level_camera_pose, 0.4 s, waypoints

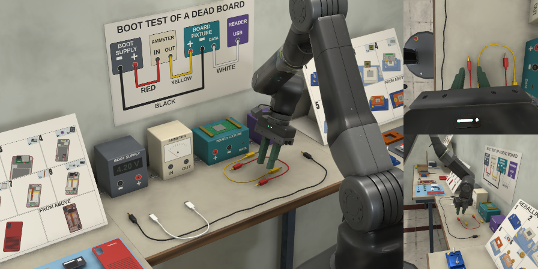R 157 904 1508, -27 94 -21, -62 0 79, 28. Camera 968, -1 47 88, 100 3 0
R539726627473594479438500579028

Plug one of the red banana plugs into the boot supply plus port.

R539738625473594479438500578028
